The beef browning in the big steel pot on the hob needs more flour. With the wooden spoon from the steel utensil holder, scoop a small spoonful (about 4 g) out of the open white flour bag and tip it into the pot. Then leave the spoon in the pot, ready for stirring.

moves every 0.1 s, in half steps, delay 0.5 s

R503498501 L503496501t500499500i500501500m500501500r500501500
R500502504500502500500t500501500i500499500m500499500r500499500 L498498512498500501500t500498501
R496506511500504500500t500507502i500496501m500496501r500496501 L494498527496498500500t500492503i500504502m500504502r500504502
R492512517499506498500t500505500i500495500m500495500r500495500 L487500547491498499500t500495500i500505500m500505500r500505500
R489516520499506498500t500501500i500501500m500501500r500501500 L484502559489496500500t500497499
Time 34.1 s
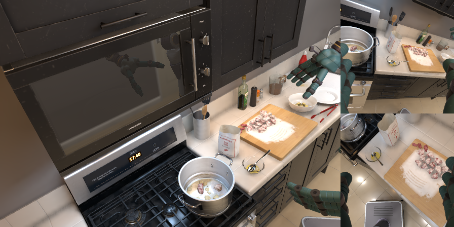C535 R660680549437578498516515598201t500381732i537616735m500616735r463616735e792546503 L611676395466530589583465543202t500620732i537383734m500383734r463383734e709563340

R487518521500508500500t500506502i500498501m500498501r500498501 L480504570487496499500t500499498
R485520522500510500500t500500499i500498499m500498499r500498499 L477504577487494499500t500498499i500503499m500503499r500503499
R483522522499510498500t500502498i500494499m500494499r500494499 L473504585485494500500t500497500i500504500m500504500r500504500
R481526526499512498500t500501498i500497499m500497499r500497499 L471504591483494501500t500496500i500505500m500505500r500505500
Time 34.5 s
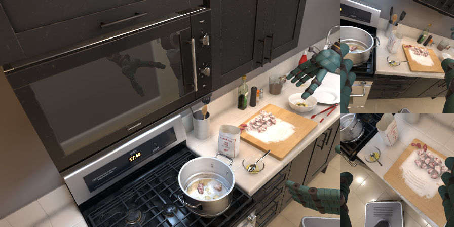C535 R659681550437578500518515597201t500385733i537614735m500614735r463614735e791546504 L610676398466532588582465545201t500615733i537386735m500386735r463386735e709563340

R477528532499514498500t500502500i500496500m500496500r500496500 L470504593480494500500i500505500m500505500r500505500
R476532534499514498500t500503500i500495500m500495500r500495500 L470504593480494500500t500497500i500505500m500505500r500505500
R476532534499514498500t500509500 L470504593480494500500t500498500i500504500m500504500r500504500
R475534533500516500500t500504500i500496500m500496500r500496500 L470506593483492501500t500497500i500504500m500504500r500504500
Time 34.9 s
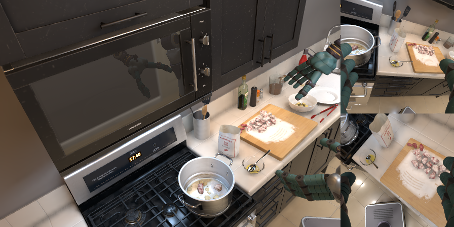C535 R656685554438579503524516596193t500388733i537610735m500610735r463610735e786546510 L605678413464539585581468549192t500612732i537392735m500392735r463392735e710561344

R473534533500518500500t500507500i500496500m500496500r500496500 L468506594483492501500t500497500i500504500m500504500r500504500
R473534533498518501500t500502500i500496500m500496500r500496500 L470506593483492501500t500496500i500504500m500504500r500504500
R472532536498518501500t500507500i500496500m500496500r500496500 L470504593483494501500t500491500i500504500m500504500r500504500
R470532532496518502500t500502500i500496500m500496500r500496500 L470508593486494502500t500496500i500504500m500504500r500504500
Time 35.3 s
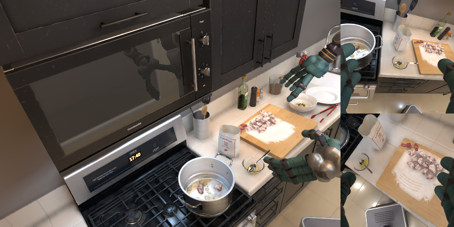C535 R650693561441580508534516593182t500393732i537603735m500603735r463603735e775546521 L597680434461551577579475556180t500607732i537399735m500399735r463399735e709558351

R473526529497516503500t500506500i500496500m500496500r500496500 L472508588488494503500t500493499i500505500m500505500r500505500
R475520524496514506500t500501499i500496500m500496500r500496500 L477508577490494502500t500498499i500505500m500505500r500505500
R477514518497514508500t500503499i500495500m500495500r500495500 L480506570491494504500t500496500i500505500m500505500r500505500
R478512516494514511500t500507500i500495500m500495500r500495500 L480508574492494506500t500498500i500504500m500504500r500504500
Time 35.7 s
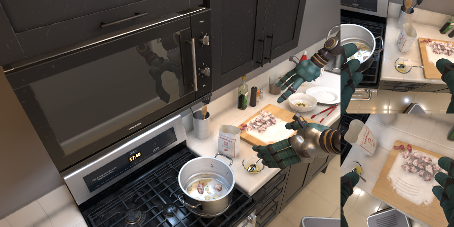C535 R644701569442580513545518588171t500399733i537598735m500598735r463598735e765549531 L590683453459559569576481562170t500602733i537404735m500404735r463404735e703558358

R478510516495514513500t500504500i500495500m500495500r500495500 L477516579493492505500t500495500i500505500m500505500r500505500
R481506512494510511500t500507500i500495500m500495500r500495500 L483516566495494504500t500496500i500505500m500505500r500505500e435540495
R487502506497506508500t500501500i500495500m500495500r500495500 L488506542t500496500i500503500m500503500r500503500e442548466
R496496502498504505500t500502500i500496500m500496500r500496500 L492498521501498502500t500496500e453546457
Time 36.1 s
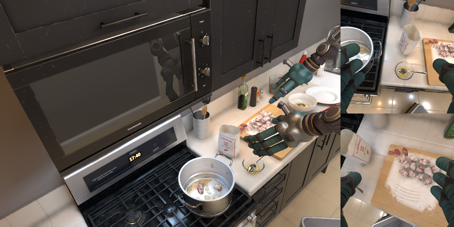C535 R638707574442580517554522582162t500403732i537593735m500593735r463593735e759552540 L585686469456564563574487566158t500596732i537409735m500409735r463409735e695559366

R498494496498504505500t500502500 L491496515502498504500t500496500e458540468
R500496500498504505500t500503500e489506511 L493500520t500498500i500502500m500502500r500502500e457536481
R498500505498504505500i500498500m500498500r500498500 L492498527502498504500i500501500m500501500r500501500e459536485
R493500503498504505500i500498500m500498500r500498500 L492506532501498502500t500496500i500502500m500502500r500502500e455540491
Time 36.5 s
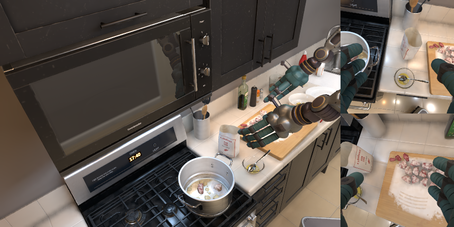C535 R634709578439577518558528577150t500409732i537588735m500588735r463588735e757555546 L581690483452566558572492569150t500592732i537414735m500414735r463414735e687563369

R492498508495506509500i500499500m500499500r500499500 L486514549500496504500t500489501i500505501m500505501r500505501e437556501
R489494505493508514500t500508500i500496500m500496500r500496500 L483522572501494506500t500495500i500505500m500505500r500505500e418570518
R489494509492510517500t500503500i500498500m500498500r500498500 L481528589501494508500t500497500e409582531
R485492506492510517500t500504500i500495500m500495500r500495500 L481528593504492509500i500504500m500504500r500504500
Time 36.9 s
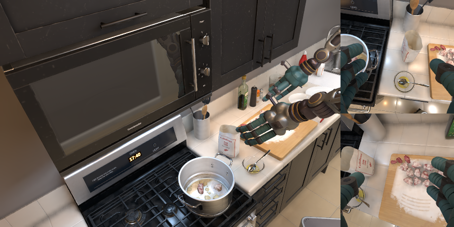C535 R633709578437575519559531574146t500411732i537585735m500585735r463585735e756556547 L580690487451566557571493570145t500589732i537415735m500415735r463415735e679570364

R486490508492508517500t500503500i500495500m500495500r500495500 L484534590505492511500t500499500i500503500m500503500r500503500
R490488507492508517500t500506500i500495500m500495500r500495500 L487536586507492512500t500497500i500505500m500505500r500505500
R492490508492508517500t500503500i500495500m500495500r500495500 L489536585508494514500t500496500i500504500m500504500r500504500
R492490506494508516500t500505500i500495500m500495500r500495500 L489538585508494514500t500496500i500505500m500505500r500505500
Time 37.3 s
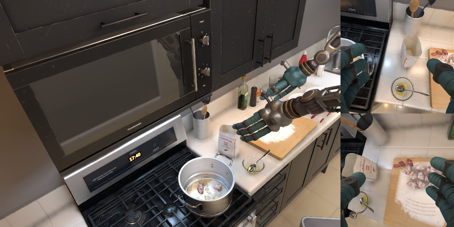C535 R630709579433572519561538570139t500415732i537582734m500582734r463582734e756558551 L576694499447565554569495572134t500582732i537420735m500420735r463420735e668579365

R492490506493506514500t500508500i500495500m500495500r500495500 L489540587510492513500t500496500i500505500m500505500r500505500e434604565
R494490507495506513500t500506500i500495500m500495500r500495500 L489542587510492513500t500494500i500505500m500505500r500505500e442606573
R496490506494506511500t500508500i500495500m500495500r500495500 L489540581510494513500t500496500i500505500m500505500r500505500e453600572
R497490503494506511500t500502500i500497500m500497500r500497500 L493534575508494514500t500494500i500505500m500505500r500505500e465588570
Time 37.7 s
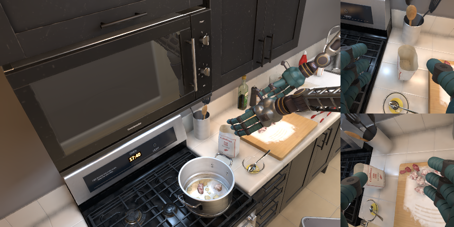C535 R627708582426564520560550562129t500419732i537576734m500576734r463576734e757561557 L571703520440560553565498576127t500581732i537425735m500425735r463425735e649598378

R497490503496506511500t500512500i500492500m500492500r500492500 L493530564507494512500t500499500i500501500m500501500r500501500
R497492503498504510500t500503500i500495500m500495500r500495500 L495528559507496510500t500494500i500504500m500504500r500504500
R497492503497504508500t500504500i500495500m500495500r500495500 L495524550506496508500t500499500i500502500m500502500r500502500
R499492503496502506500t500505500i500495500m500495500r500495500e506518524 L497520543505498507500t500494500i500505500m500505500r500505500
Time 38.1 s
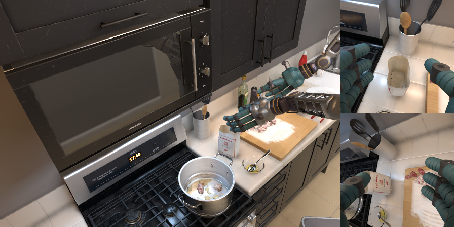C535 R625706584422559521559558557116t500426732i537570734m500570734r463570734e757564560 L568711537432552552561500579116t500576732i537431735m500431735r463431735e639616392

R499490503496502506500t500505500i500495500m500495500r500495500 L500514535505498507500t500490500i500505500m500505500r500505500
R502492504498504505500t500505500i500496500m500496500r500496500 L498512525504498505500i500505500m500505500r500505500
R500494500500502504500 L502506514t500495500i500504500m500504500r500504500
Rt500508499i500495500m500495500r500495500 Li500502500m500502500r500502500
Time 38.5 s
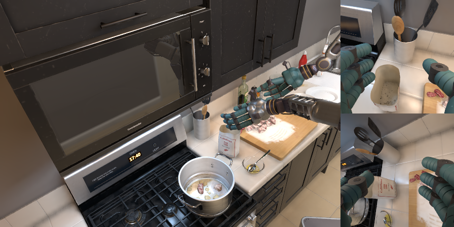C535 R624705585419555522557563553104t500432732i537564734m500564734r463564734e758565563 L566717549428547551558500582109t500572732i537434735m500434735r463434735e636626402

Rt500502500i500499500m500499500r500499500 Lt500493499i500504500m500504500r500504500
Lt500498500i500501500m500501500r500501500
Rt500498500
Ri500501500m500501500r500501500 Lt500502500
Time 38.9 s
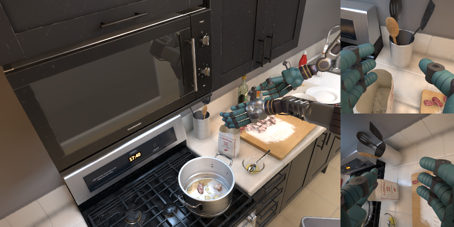C535 R623705586418553522556566550094t500437732i537560734m500560734r463560734e759567565 L565720556425543551556500583096t500563732i537439735m500439735r463439735e634633411

hold
R503492497 L503494497
R505490496 L504492494501500502500
hold
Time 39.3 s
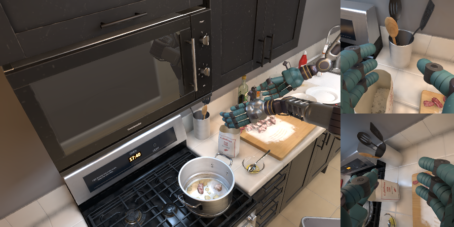C535 R623705586418552522555566551090t500439732i537558734m500558734r463558734e759568566 L565720556425543551556500583090t500560732i537442735m500442735r463442735e634634411

hold
R501496497
hold
L498496501
L487498506505496502500t500496500i500502500m500502500r500502500
L475500513511494504500t500499500i500501500m500501500r500501500
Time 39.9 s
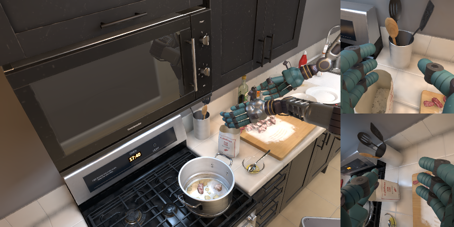C535 R623704586418552522555566551091t500439732i537558734m500558734r463558734e759567565 L565720556425542551556500583091t500562732i537442735m500442735r463442735e634634411

L465502519514492507500t500495500i500505500m500505500r500505500
L454502524517490510500t500495500i500505500m500505500r500505500
L445504530523488512500t500495500i500505500m500505500r500505500e493590535
L438506533523486514500t500495500i500505500m500505500r500505500
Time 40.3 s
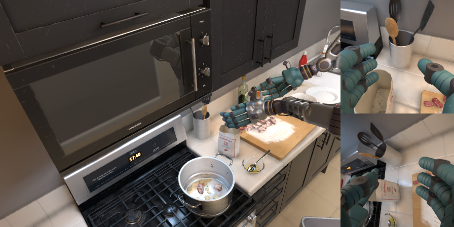C535 R623704586418552522555566551091t500439732i537558734m500558734r463558734e759567565 L565720556425542551556500583091t500562732i537442735m500442735r463442735e634634411

L436506534523488514500t500495500i500505500m500505500r500505500
L438504533521490513500t500495500i500506500m500506500r500506500
L442506527515494509500t500495500i500506500m500506500r500506500
L450504526509496507500t500495500i500506500m500506500r500506500
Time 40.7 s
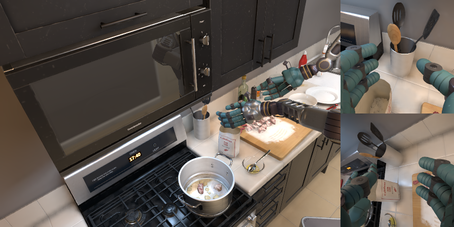C535 R623704586418552523556566551091t500439732i537558734m500558734r463558734e759567565 L556721561420534550551494586082t500557732i537446735m500446735r463446735e633647417

L457502521t500494500i500506500m500506500r500506500
L466504517t500494500
L471500513t500496499i500502499m500502499r500502499
L481500506t500498500i500501500m500501500r500501500
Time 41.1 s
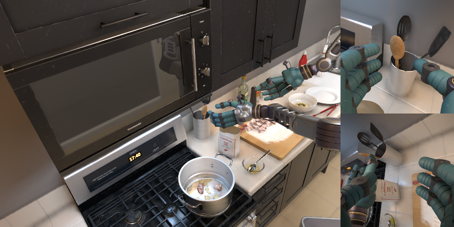C535 R623704586418552523556566551091t500439732i537558734m500558734r463558734e759567565 L542722568414521547544485588071t500552732i537452735m500452735r463452735e634661427

L492496501t500499500
hold
hold
Lt500496500i500505500m500505500r500505500
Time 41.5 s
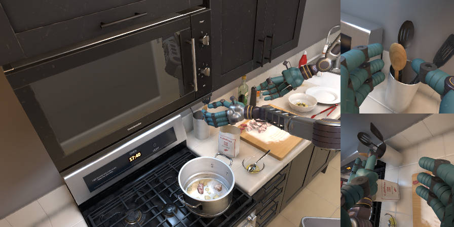C535 R623704586418552523556566551091t500439732i537558734m500558734r463558734e759567565 L533724573413518546543484589058t500545732i537459735m500459735r463459735e636666434

Lt500495500
L502496499t500495500i500506500m500506500r500506500
Lt500495500i500505500m500505500r500505500
Lt500495500i500505500m500505500r500505500
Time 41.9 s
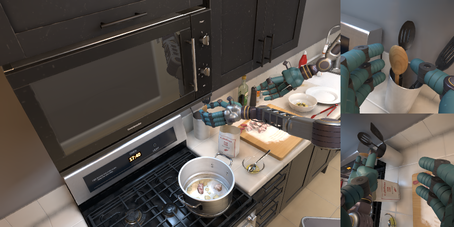C535 R623704586418552522555566551091t500439732i537558734m500558734r463558734e759567565 L531724574413518546544484589056t500544732i537459735m500459735r463459735e637666434

Lt500495500i500505500m500505500r500505500
Lt500495500i500505500m500505500r500505500
Lt500495500i500505500m500505500r500505500
Lt500495500i500505500m500505500r500505500
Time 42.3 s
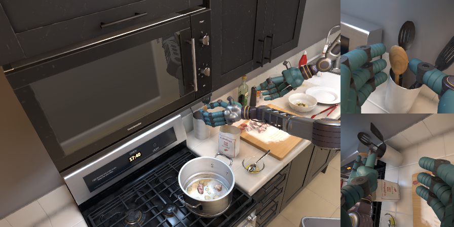C535 R623704586418552522555566551091t500439732i537558734m500558734r463558734e759567565 L531724574413518546544484589045t500539732i537465735m500465735r463465735e637666435

Lt500495500i500505500m500505500r500505500
Lt500495500i500505500m500505500r500505500
Lt500495500i500506500m500505500r500505500
Lt500495500i500506500m500505500r500505500
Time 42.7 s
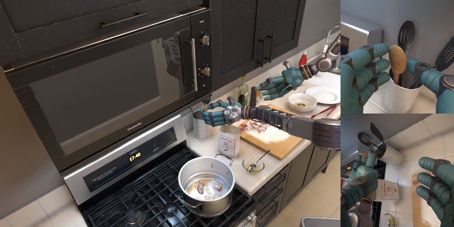C535 R623704586418552522555566551091t500439732i537558734m500558734r463558734e759567565 L531724574413518546544484589033t500533732i537471735m500471735r463471735e637666435

Lt500495500i500506500m500506500r500506500
Lt500495500i500506500m500506500r500506500
Lt500495500i500506500m500506500r500506500
Lt500495500i500506500m500506500r500506500
